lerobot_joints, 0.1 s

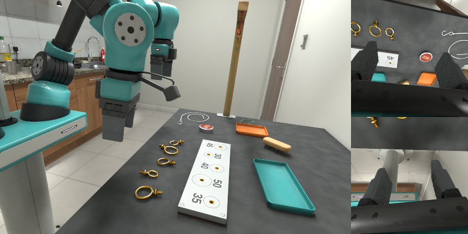R joints -17 33 110 -25 52 23, 563 -158 169, -10 -4 -99, 23 -97 2, 65. L joints -17 21 116 -25 52 34, 527 196 238, 0 0 -100, 0 100 0, 94. Camera 773 -498 331, -24 91 -33, 96 28 6
{"right_j1.pos": -17.1, "right_j2.pos": 32.9, "right_j3.pos": 110.1, "right_j4.pos": -25.0, "right_j5.pos": 52.4, "right_j6.pos": 22.7, "right_grip.pos": 69, "left_j1.pos": -17.0, "left_j2.pos": 21.0, "left_j3.pos": 116.0, "left_j4.pos": -24.7, "left_j5.pos": 51.8, "left_j6.pos": 33.9, "left_grip.pos": 100}

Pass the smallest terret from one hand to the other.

{"right_j1.pos": -19.2, "right_j2.pos": 38.4, "right_j3.pos": 106.8, "right_j4.pos": -24.3, "right_j5.pos": 53.0, "right_j6.pos": 19.4, "right_grip.pos": 69, "left_j1.pos": -16.9, "left_j2.pos": 21.0, "left_j3.pos": 116.0, "left_j4.pos": -24.7, "left_j5.pos": 51.8, "left_j6.pos": 33.8, "left_grip.pos": 100}
